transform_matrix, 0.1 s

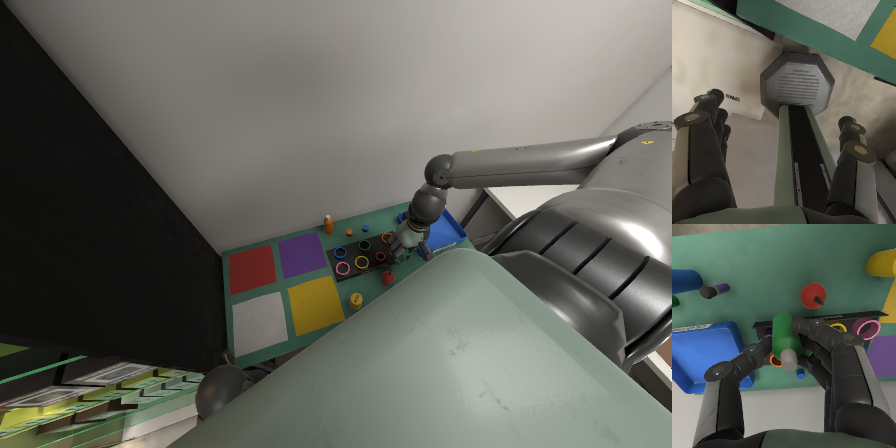R 296 -424 139, 1 2 -100, 27 96 2, 29, tips 0 -21 144, 23 16 145, 0 25 147, -23 16 145. L 211 105 102, 0 0 -100, 0 -100 0, 126, tips 0 76 145, 23 -74 147, 0 -74 147, -23 -74 147. Base. Camera 107 -47 806, 48 -32 -82, -55 -83 0
right matrix: -0.963 0.268 0.010 0.296 0.268 0.963 0.020 -0.424 -0.004 0.022 -1.000 0.139; gripper: 0.029; thumb: 0.000 -0.021 0.144; index: 0.023 0.016 0.145; middle: 0.000 0.025 0.147; ring: -0.023 0.016 0.145
left matrix: 1.000 0.000 0.001 0.211 0.000 -1.000 0.003 0.105 0.001 -0.003 -1.000 0.102; gripper: 0.126; thumb: 0.000 0.076 0.145; index: 0.023 -0.074 0.147; middle: 0.000 -0.074 0.147; ring: -0.023 -0.074 0.147
base: 0.000 0.000 0.000

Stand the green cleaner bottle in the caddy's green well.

right matrix: -0.963 0.268 0.016 0.340 0.268 0.963 0.029 -0.411 -0.008 0.032 -0.999 0.139; gripper: 0.014; thumb: 0.000 -0.015 0.142; index: 0.023 0.016 0.144; middle: 0.000 0.015 0.144; ring: -0.023 0.016 0.144
left matrix: 1.000 0.000 0.000 0.211 0.000 -1.000 0.001 0.105 0.000 -0.001 -1.000 0.102
